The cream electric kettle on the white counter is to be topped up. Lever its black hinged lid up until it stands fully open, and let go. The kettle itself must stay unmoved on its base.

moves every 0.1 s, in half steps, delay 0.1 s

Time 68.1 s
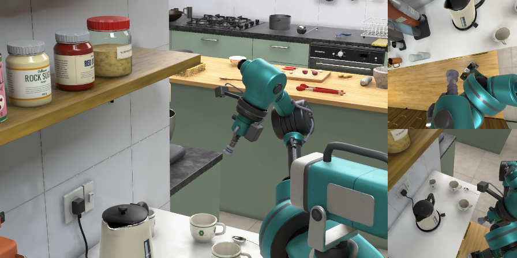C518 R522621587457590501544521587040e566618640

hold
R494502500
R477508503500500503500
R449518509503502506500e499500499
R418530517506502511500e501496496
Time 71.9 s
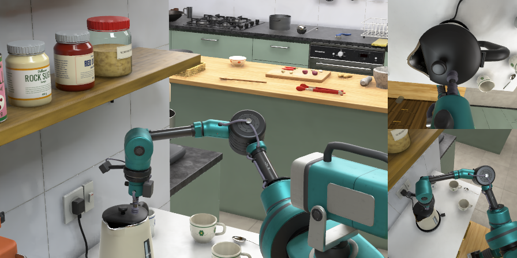C518 R466677625492600501516500599000e537628643

hold
hold
R497500500496500501500
R499496501492500503500
R499490501484500504500
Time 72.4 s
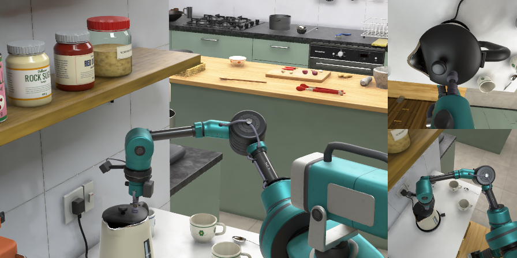C518 R466677625491600498516503599000e538629644

R499486501479500507500
R500486503473500510500
R500484506469500511500
R501484507468500510500
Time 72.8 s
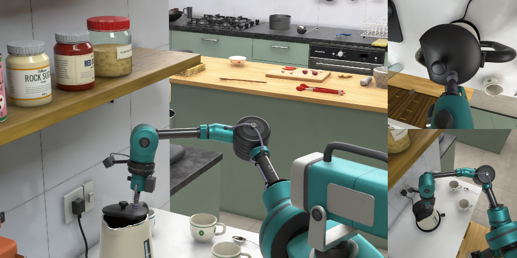C518 R466673626484596478515524596000e542636650

R501486507468500510500
R500486508469500511500
R501486510469500511500
R501488510468500510500
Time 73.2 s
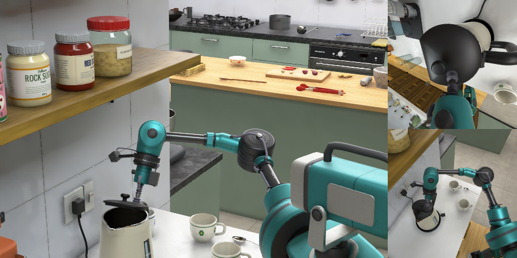C518 R466670628477587456511547587000e545647656

R501488510468500510500
R503490511468500510500
R503490511466500511500
R503492511468500510500
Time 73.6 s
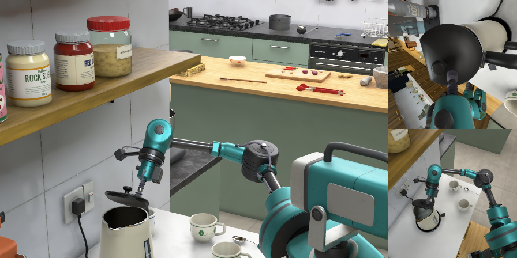C518 R467668630470571436506568573000e549655659

R504492513469500511500
R503492514469500511500
R504494516468500510500
R504496516468500510500
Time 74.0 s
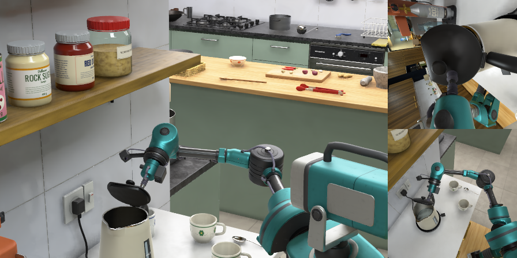C518 R468666633465550421499584554000e553658660

R503496514468500510500
R504498516468500510500
R504500516469500509500
R503500514472500509500
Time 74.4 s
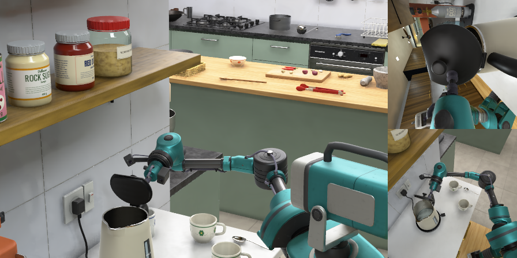C518 R469664636462526411492594532000e556661661

R503502511476500507500
R501502507483500506500
R500504506489500503500
R500504503
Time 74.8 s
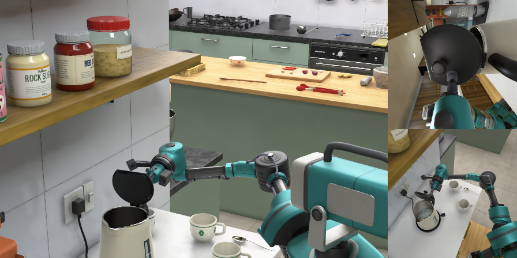C518 R470664638460511409487598518000e557662661

hold
hold
R499504501501500499530
R500504503
